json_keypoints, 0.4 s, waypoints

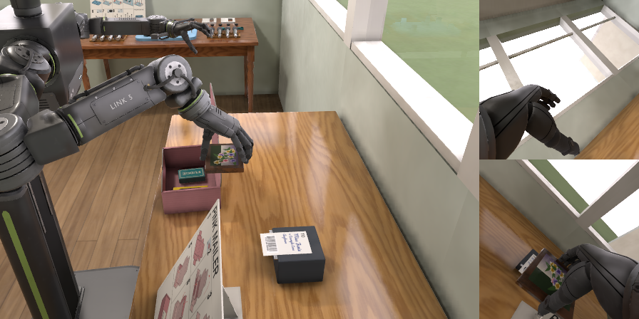R 479 -376 1117, 0 -1 -100, 99 -10 0, 72, tips 13 -5 105, 18 80 106, 4 80 105, -10 80 102, -23 77 91. L 481 422 1113, 61 -48 -63, -58 27 -77, 73, tips 12 3 105, 18 -82 105, 3 -82 105, -10 -82 102, -23 -82 89. Base. Camera 410 -1111 1567, 11 84 -53, 99 -14 -1
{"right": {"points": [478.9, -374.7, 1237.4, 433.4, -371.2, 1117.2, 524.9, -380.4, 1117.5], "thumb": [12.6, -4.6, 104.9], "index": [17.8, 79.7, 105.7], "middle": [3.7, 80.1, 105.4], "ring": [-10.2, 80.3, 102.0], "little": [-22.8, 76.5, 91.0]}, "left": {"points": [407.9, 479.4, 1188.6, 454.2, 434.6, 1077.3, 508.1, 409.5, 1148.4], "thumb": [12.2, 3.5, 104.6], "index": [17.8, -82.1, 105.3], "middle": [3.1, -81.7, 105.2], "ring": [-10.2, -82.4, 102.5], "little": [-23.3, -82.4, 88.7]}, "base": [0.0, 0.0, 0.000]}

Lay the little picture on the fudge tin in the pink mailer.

{"right": {"points": [429.4, -217.5, 1243.8, 391.8, -224.8, 1123.8, 467.1, -209.6, 1123.8], "thumb": [12.6, 12.4, 106.9], "index": [17.5, 70.4, 106.7], "middle": [4.2, 74.1, 105.4], "ring": [-10.7, 76.3, 102.9]}, "left": {"points": [407.6, 479.5, 1188.6, 453.9, 434.7, 1077.2, 508.0, 409.6, 1148.6], "thumb": [12.2, 3.6, 104.5], "middle": [3.1, -81.5, 105.2], "little": [-22.7, -82.0, 88.6]}, "base": [0.1, -0.3, 0.000]}
